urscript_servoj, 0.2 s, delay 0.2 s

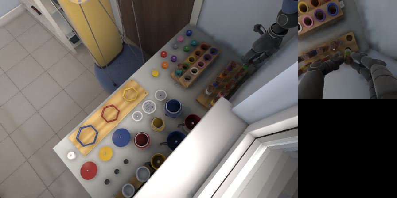R joints 97 -7 -120 57 -67 21 95, 909 163 932, 0 -1 -100, 48 88 -1, 18, tips 0 -20 176, 15 20 178, -15 20 178. Torso joints 782. Base. Camera 866 -471 1655, -26 24 -94, 76 65 -4
servoj([1.6848, -0.1171, -2.1018, 0.9910, -1.1701, 0.3723, 1.6534])
rq_move(226)
set_thumb([0.000, -0.020, 0.176])
set_index([0.015, 0.020, 0.178])
set_middle([-0.015, 0.020, 0.178])
set_torso([0.782])
set_base([0.000, 0.000, 0.0000])

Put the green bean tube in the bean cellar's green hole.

servoj([1.8037, -0.0377, -2.0327, 1.1641, -1.2351, 0.3909, 1.7282])
rq_move(250)
set_thumb([0.000, -0.008, 0.171])
set_index([0.015, 0.009, 0.175])
set_middle([-0.015, 0.010, 0.174])
set_torso([0.771])
set_base([0.000, 0.000, 0.0002])
